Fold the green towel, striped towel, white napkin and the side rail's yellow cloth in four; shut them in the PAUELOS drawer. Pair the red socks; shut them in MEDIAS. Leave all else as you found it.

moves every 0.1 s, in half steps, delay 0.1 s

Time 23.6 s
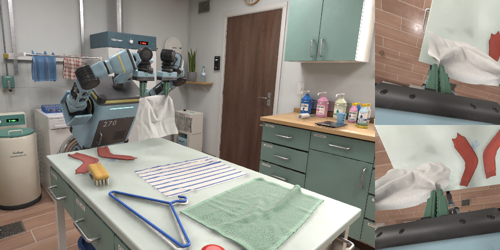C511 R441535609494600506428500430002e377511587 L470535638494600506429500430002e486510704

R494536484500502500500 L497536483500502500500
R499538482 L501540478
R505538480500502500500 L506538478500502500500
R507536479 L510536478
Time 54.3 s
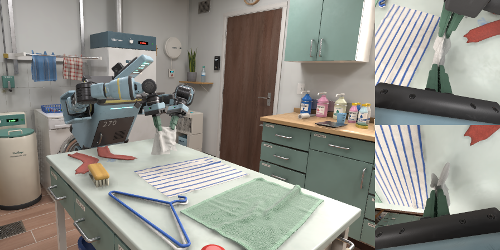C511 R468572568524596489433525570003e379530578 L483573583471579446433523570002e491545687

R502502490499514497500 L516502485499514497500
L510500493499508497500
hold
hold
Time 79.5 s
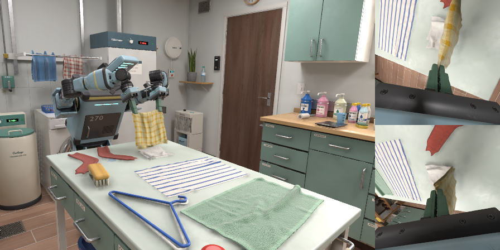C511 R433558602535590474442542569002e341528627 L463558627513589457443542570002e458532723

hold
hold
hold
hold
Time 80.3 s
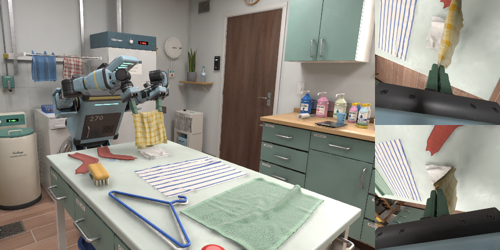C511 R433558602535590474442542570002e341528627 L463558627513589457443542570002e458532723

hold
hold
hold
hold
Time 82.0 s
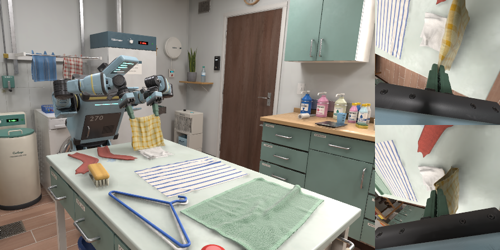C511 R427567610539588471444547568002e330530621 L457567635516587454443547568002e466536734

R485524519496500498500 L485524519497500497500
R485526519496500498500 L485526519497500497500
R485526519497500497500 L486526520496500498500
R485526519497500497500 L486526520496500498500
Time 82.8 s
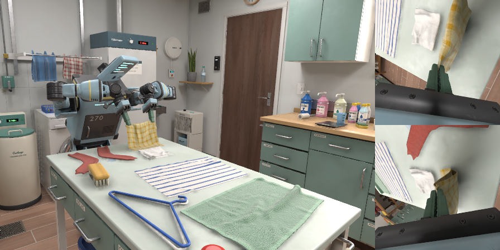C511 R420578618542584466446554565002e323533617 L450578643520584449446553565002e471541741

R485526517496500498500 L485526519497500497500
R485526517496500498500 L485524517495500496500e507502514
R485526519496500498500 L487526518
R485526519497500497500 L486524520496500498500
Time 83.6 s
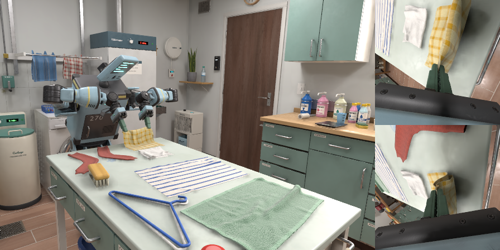C511 R414588626546580462449559562002e320537615 L444588651524580444448559562002e474545745

R485526519496500498500 L486526520497500497500
R485526517495500496500 L485524517495500496500
R485526517 L485526517
R485528517496500498500 L485528517496500498500
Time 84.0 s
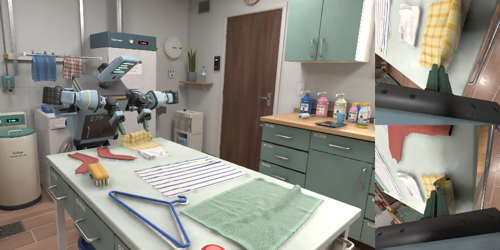C511 R411594630548578459450562561002e320538615 L441594655526578442450562561002e475549747

R487526518496500498500 L485526517497500497500
R487526518497500497500 L485526517495500496500e503510503
R485526517497500497500 L485526517
R485526517495500497500 L487526518496500498500
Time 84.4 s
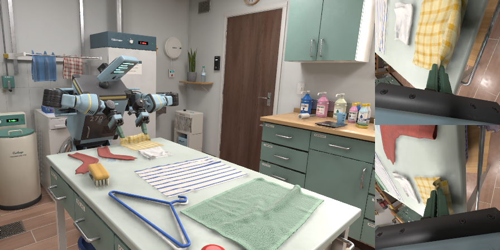C511 R408600635550576458452565559002e320543614 L437600660527575440451565559002e475552747

R489522515496500498500 L489522515496500498500
R492516512 L492516512
R496508505
R499502502498500499500
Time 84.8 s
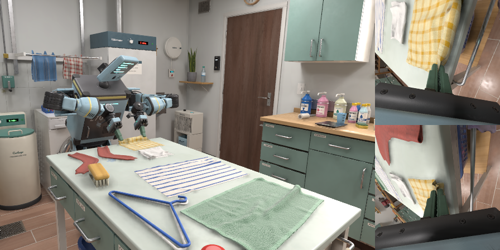C511 R405605638550574456453566558002e321545614 L435604663528574439452566558002e476555748

R500500500
hold
R500500500500500500520 L500500500499500497519
R501500498 L501498498
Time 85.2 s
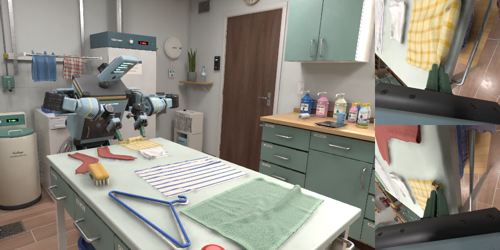C511 R405605638551574455453567557002e321545614 L435604663528574439452566558002e476555748

R502498496 L502498496500500500500
R504496495 L504496495
R503494497 L503496497
R500494500 L500494500
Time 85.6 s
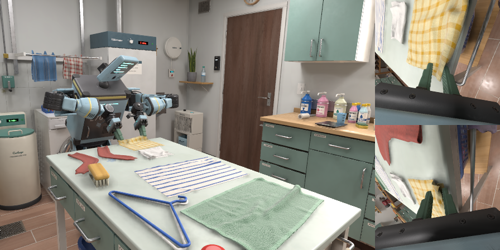C511 R406604637551574455453567557022e321545614 L436604662529574439452566557021e475555748

R497492503 L498494504
R497492503 L497492505
R494492504 L497492507
R492486507 L495488511
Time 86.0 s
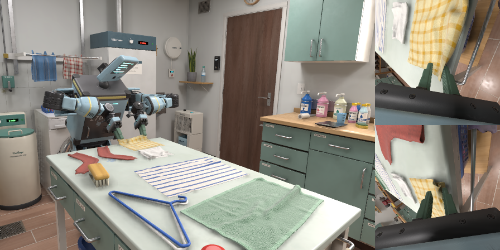C511 R405603637551574455453567557022e321544614 L435602662529574439452567557021e476554748

R490480508e495482502 L494482513
R486476511e496474505 L493474515
R486474511502500501518e492478503 L492472516500500500519
R492480507504496506500 L493478515503498503500
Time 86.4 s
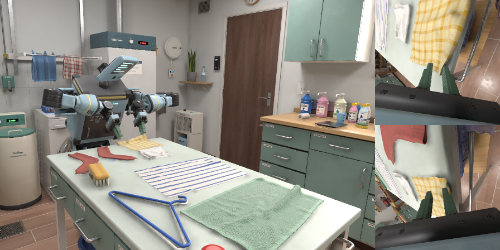C511 R403598640551574456453567557022e319539614 L434598665529574439452567557021e476551750

R500486500505492509500 L495486511505492509500
R510486493509488515500 L496488509507488514500
R516486490511482518515 L495486511510484518514
R519486487510478518500 L497488507509482519500
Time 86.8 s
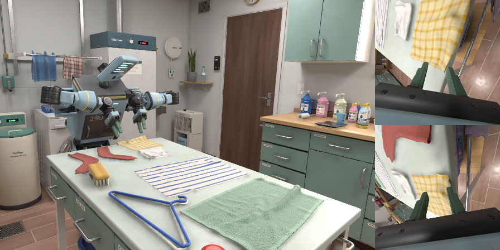C511 R403594639547580463443560557047e317536615 L433594668527578443444560557047e476549750

R517490486508478517500 L497492503504480520500e496490494
R520494485505476518500 L496496500503476517500
R523496484503474517500 L496498498501474516500
R526496481502474514500 L497498497500474515500
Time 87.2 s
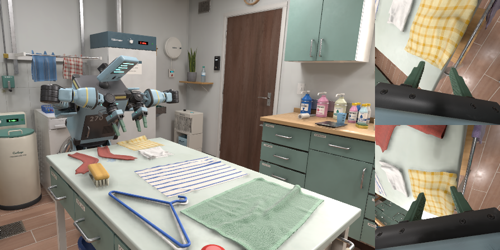C511 R407593637542587474429550550055e317536615 L432593669524583450429550550054e475547748

R532498479500474513500 L495498496500474515500
R535498477500472515500e527496508 L494496495500474515500
R538498476501472516500 L494498493500474515500
R538498476502474514500 L493498492500474515500
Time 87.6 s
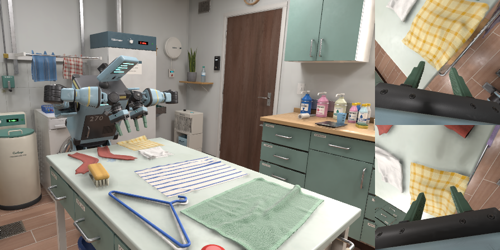C511 R415592631535592484414539532055e324536617 L431592668523586455414540532054e474548744

R540498476502474514500 L491498491500474515500
R539498478500472515500 L491500491500474515500
R537498482500472515500 L493500492498474514500
R534500487500474513500 L493500490498474514500
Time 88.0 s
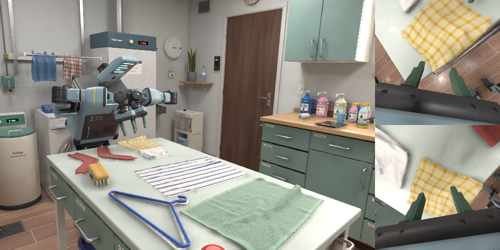C511 R422592627528595490406529516055e331537619 L429592666522589459406531516054e473549741

R532500488500474513500 L492500490498474514500e493498486
R528500491497472512500 L492500490497474512500
R527502495494470508500 L492502488494472508500
R527506495493470506500 L493504486492472507500
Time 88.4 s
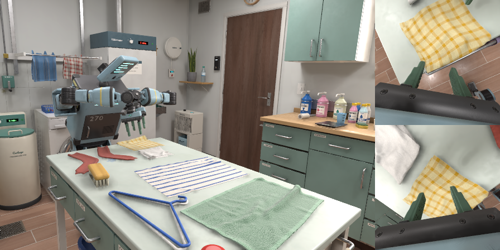C511 R430592624519598495402519494055e344539625 L427592664521590462402520494054e471550737

R527506495493472506500 L492506483492472507500
R527508495493472506500 L492508483492472507500
R528510497492470507500 L490512482491472505500
R528512497492470507500 L491512481491472505500
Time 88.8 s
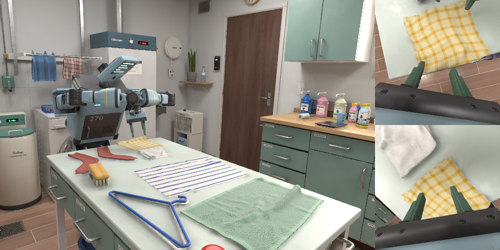C511 R435594623516599494405513472055e352541630 L426593660524589462405514472054e468552732

R526514496493472506500 L491514481492472507500
R526516496493472506500 L491516481492470507500e483508475
R527516499493470506500 L490516480493470506500
R525516503493470506500 L489516477491472505500
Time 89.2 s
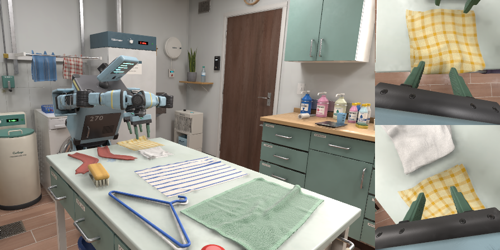C511 R441597622512599492413507451055e359544637 L424597656529589463413508451054e464554726

R522516504493472506500 L489518477490474507500
R518514504495478506500 L492514483493478506500
R514512502496484505500 L492510488496484505500
R508506502 L497506492
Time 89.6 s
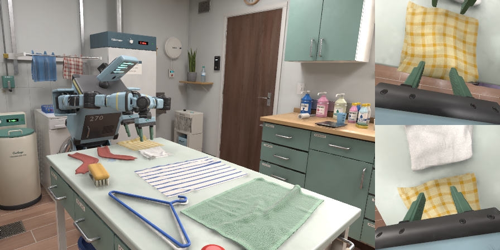C511 R445600623510599490423501436055e364546642 L422600652531588464423502437054e462557722

L499502497500498500500
L500500500
hold
hold
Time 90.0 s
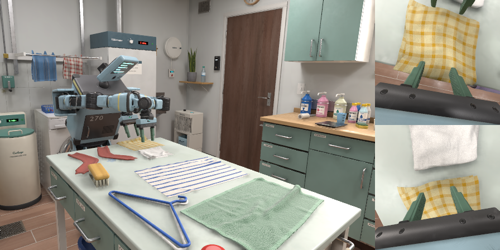C511 R446601623509599490425500434055e366547644 L422601651532588465425501434054e461557721

hold
R500504500500498500500 L501504498498500499500
R500510500 L502508496496498498500
R499516502501498503500 L503514495495498497500
R499520502503496503500 L503518493495498496500
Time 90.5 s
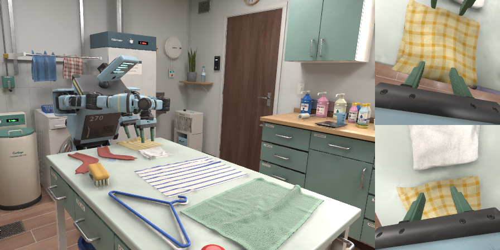C511 R446602623509599490426500433055e366548644 L422602650533587463426500433054e461558721

R501522503 L503520493495496496500
R500522504502496501500 L502518492494496495500
R499518502 L503514495
R500512500502498501500 L502512496496498498500
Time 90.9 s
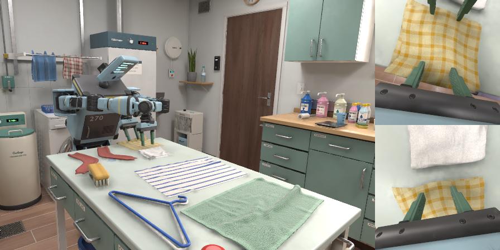C511 R446607624508599492428500431055e367551644 L422606649537584461427500431054e460561720

R500506500
hold
hold
hold
R499504502 L501502498
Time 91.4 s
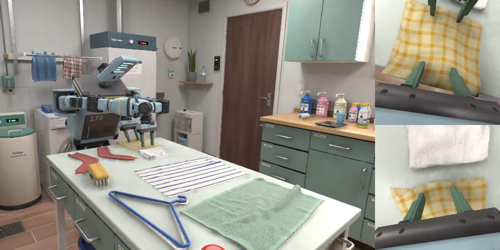C511 R446608624508599492428500431055e367551645 L422607648537584460428500431054e460561720

R499506502 L501506498
R499508502 L501508498
R499508502 L501508498
R497508501 L503508499
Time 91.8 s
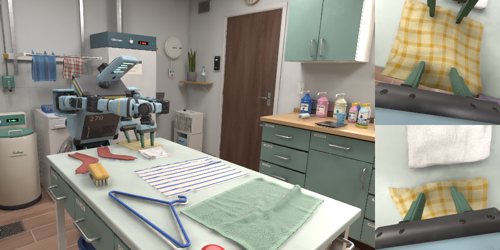C511 R446609624508599492428500431055e367552644 L423608648537584460428499431054e460562720

R497510501 L502510501
hold
R500510500501500503492 L503508499503500499493
hold
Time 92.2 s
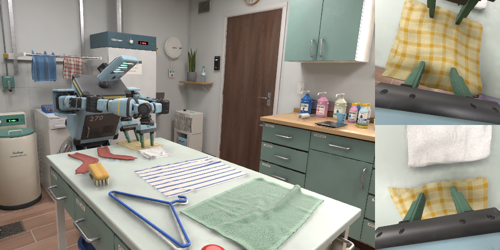C511 R446609624508599492428500431049e367552644 L423608648538583460428499431050e460562720

L502510501
L502510501502500501500
R498508499500500500495 L502510501502500501494
hold
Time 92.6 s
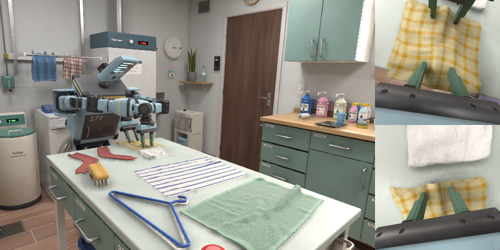C511 R446609624508599492428500431043e366552644 L423608648537583459428499431042e460562720

R501508498499500502493 L502510501503500499494
hold
R500510500 L502508501
hold
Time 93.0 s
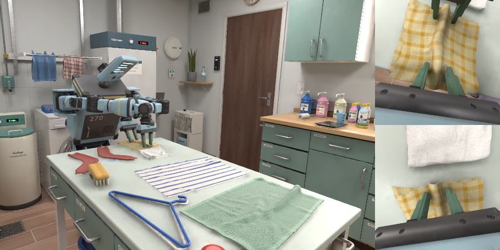C511 R446609624507599492428500431036e367552645 L423608648538583459428499431036e460562720

R500510500500500500494 L502510501502500501494
hold
R501508498499500502494 L504510502502500501493
hold
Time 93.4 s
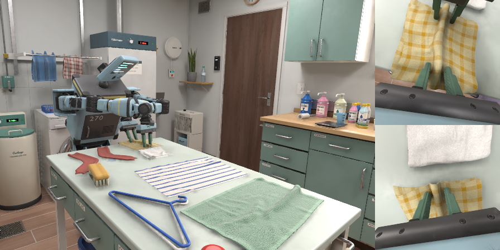C511 R446609625507599492428500431024e367552644 L423608648537583459427499431023e460562721

L502508501
R499510497
R499510497500500500494 L502510501503500499494
hold
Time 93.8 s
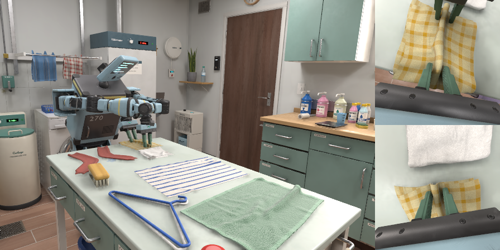C511 R446609624508599492428500431018e366552644 L423608648538583459427499431018e460562720

R501510498500500500493 L502510501504500502494
hold
R500508500501500503494 L502510501502500501494
R500508500501500503494 L502508501502500501494
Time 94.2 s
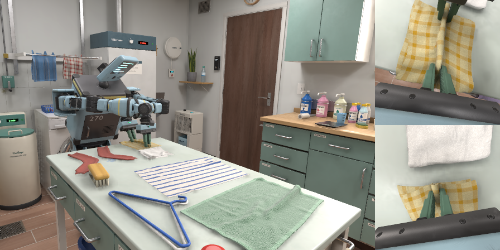C511 R446609624507599492428500431007e367552644 L423608648538583460427499431004e460562721

R500510500500500500500
L503510499
hold
hold
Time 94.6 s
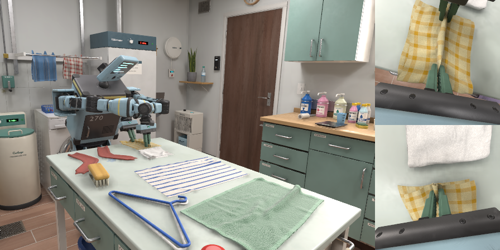C511 R446609624508599492428500431007e366552644 L423608648537584460427499431004e460562721

hold
L500508500
hold
R500508500 L503510499
hold
hold
R500510500 L500508500
hold
hold
L502510501
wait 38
R500500500 L500502500
R500488500 L500494500
R498472499502502501500 L500478500503500499500
R497458501502504501500 L499464502503500499500
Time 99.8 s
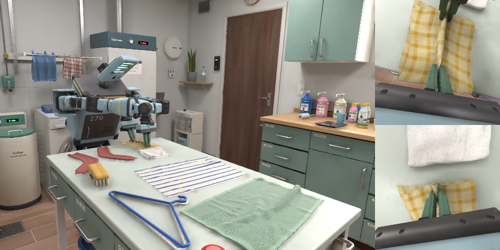C511 R446607624507599492428500431007e366550644 L423607648537584460427500431004e460561720

R496454500500504500500 L497458501502502501500
R496454500500504500500 L497458501500504500500
R495456497502506501500 L497456503500506500500
R493456497500506500500 L497456503e503468503
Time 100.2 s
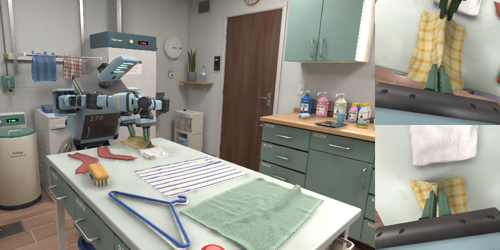C511 R445597624507600493426500433007e366545644 L422598648537584460426500433004e460557720

R490458498500504500500 L497456503500504500500e503472503
R490458498500506500500 L497458501501506498500e503478503
R491468496502514501500 L498468499503514499500e504482506
R492476494503520499500 L501474498504520500500
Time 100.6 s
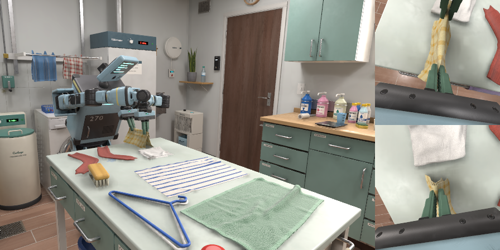C511 R443588624506600493422500437007e365541644 L422588649535584459423501437004e460551721

R491482491502524496500 L505480498505524498500
R488484488502526496500 L508482497505526498500
R488482483503526497500 L511484494503526497500
R486484483503526497500 L513484495503524497500
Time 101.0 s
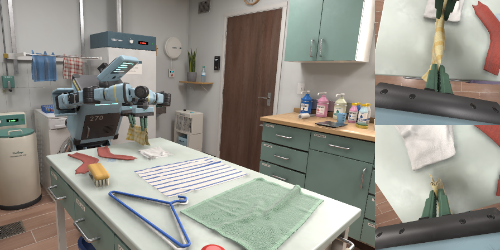C511 R440584621507600493412503452007e362538641 L423584648528585456412504452004e463549725

R487486481503524497500 L516486494505524498500
R486486478503524497500 L519486493505526498500
R485488480503526497500 L519488493505526498500
R485488480502526496500 L520490494504526500500
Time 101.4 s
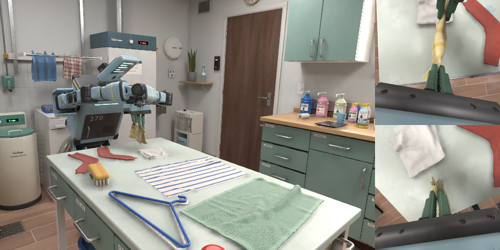C511 R437581617508600494405506470007e359537639 L426581647521586454405507470004e466549728

R487492481501526498500 L519492493504526500500
R489494482503526499500 L519496491503526497500
R490496484502526496500 L519498491503524495500
R491498485501524494500 L518500490503524495500
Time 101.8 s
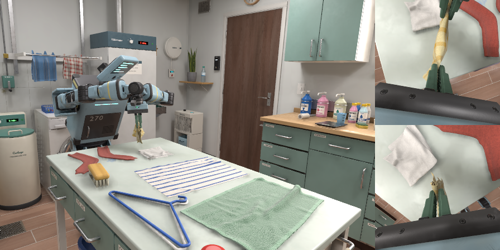C511 R435579614508600494401507487007e358536637 L430579645514587453401508486004e467549731

R492500488499524493500 L513500491501524494500e505496509
R493502490497524492500 L514500489499524493500
R495502491497524492500 L516500490500526491500
R496502489499524493500 L517502488502524492500
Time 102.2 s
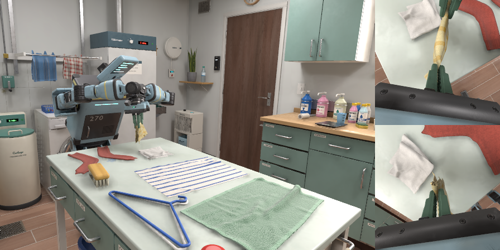C511 R433579611513599491401513507006e352535632 L434579643509586451401514507004e469549733

R496502489499524493500 L518502484499524493500
R493502490497524492500 L516502483499524493500
R493502490497524492490 L519502482500524491500
R495502491497526492500 L517502482500524491500
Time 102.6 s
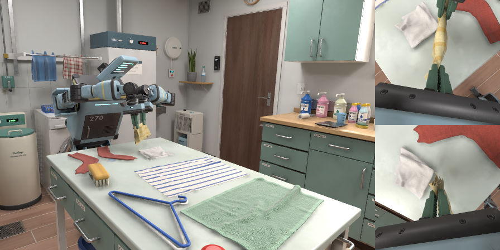C511 R432579608516598487405519525006e348535629 L438579640505586449405520525004e469550734

R495502491497526492500 L518504480499524493500
R495502491497524492500 L521504479499524493500
R493504490499524493500 L523504480500526491500
R495506491499524493500 L521504479500526491500
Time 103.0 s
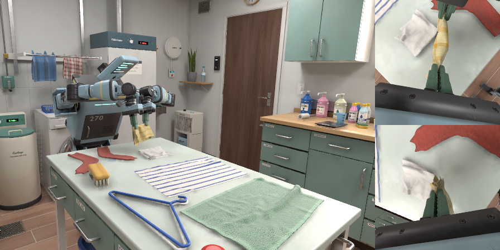C511 R431580607519596481413525542004e345534627 L442580635501585448413526541004e469552733

R495506491497526492500 L522504477499524493500
R495506491497526492500 L522506475499524493500
R495504491497524492500 L523506473499524493500
R493506490497524492500 L523506473500524491500
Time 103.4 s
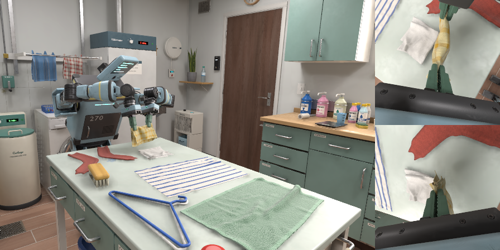C511 R430581605520595476424530557004e343534626 L447581630496585448423531557004e467553730

R493508490497524492500 L522508475500524491500
R495508491497524492500 L522508475499524493500
R496506494499520493500e496494498 L521508479499520493500
R497504497500514496500 L516506485498514495500e494496493
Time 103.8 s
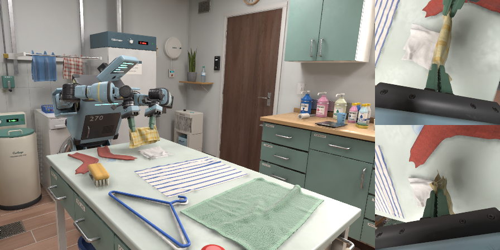C511 R429583603521593471437536569004e341534625 L452583625491585448437535569004e465554727

R498502499499508497500
R500502500
L500500500
hold
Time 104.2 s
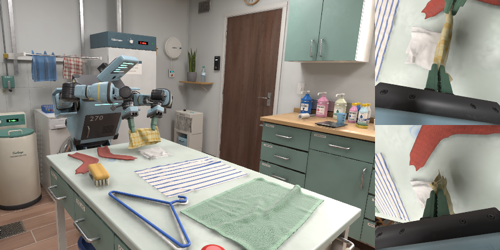C511 R429583603521593469441537572004e341533625 L454583623491585448440537571004e465553726

L500500500500502500500
hold
hold
hold
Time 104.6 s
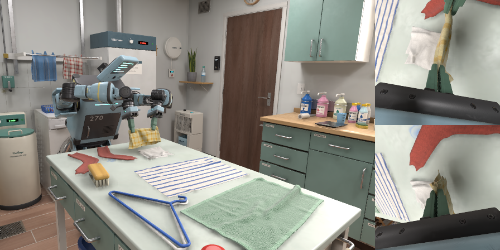C511 R428583602521593469441537571004e341533625 L454583623490585448441537572004e465553726

hold
hold
hold
hold
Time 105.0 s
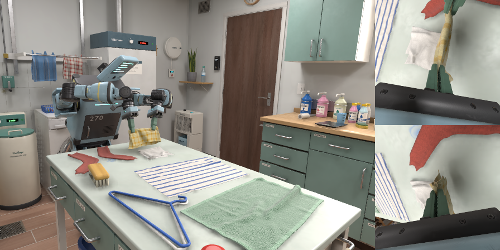C511 R428583602521593469441537571004e341533625 L454583623490585448441537572004e465553726

hold
hold
R500500500497500497500 L501502498497500497500
R501502498494500495500 L501504498494500493500
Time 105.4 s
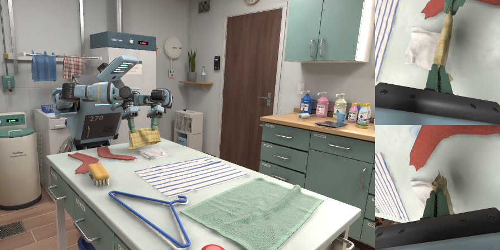C511 R429583602521593469441537571004e341533625 L454583623490585448441537571004e465553726

R498506499489500491500 L500506500489500491500
R499508502485500489500 L499506502485500489500
R497508503484500486500 L496508505484502488500
R496506505484502486500 L496508505484502486500
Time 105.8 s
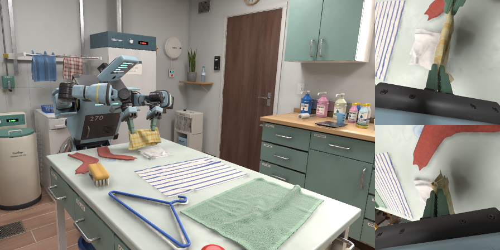C511 R428585603529587460444550567004e336533622 L453585623497579439445550567004e468556731

R493508506484500486500 L495510506484500486500
R492510507485500489500 L494508508484500488500
R491512511489500491500 L491510511489502491500
R489512515490500493500 L489512515492502494500
